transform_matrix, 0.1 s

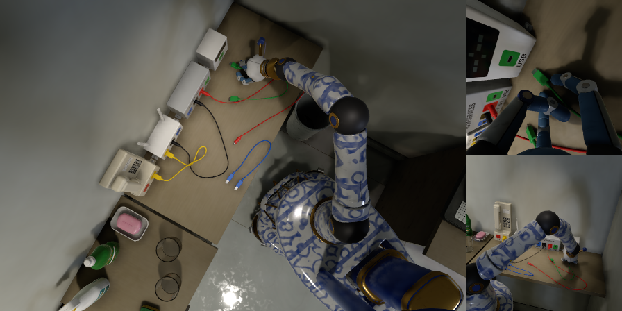R 687 -116 20, 60 26 -75, -69 -31 -66, 33, tips 0 29 102, 19 10 146, -20 10 146. Base. Camera 332 203 1360, 9 -7 -99, -64 -77 -1
matrix: 0.401 -0.690 0.603 0.687 -0.916 -0.305 0.259 -0.116 0.005 -0.657 -0.754 0.020; gripper: 0.033; thumb: 0.000 0.029 0.102; index: 0.019 0.010 0.146; middle: -0.020 0.010 0.146
base: 0.000 0.000 0.000

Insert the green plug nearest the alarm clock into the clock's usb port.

matrix: 0.409 -0.687 0.600 0.685 -0.912 -0.312 0.266 -0.117 0.004 -0.656 -0.755 0.017; gripper: 0.034; thumb: 0.000 0.029 0.103; index: 0.020 0.013 0.147; middle: -0.020 0.013 0.147
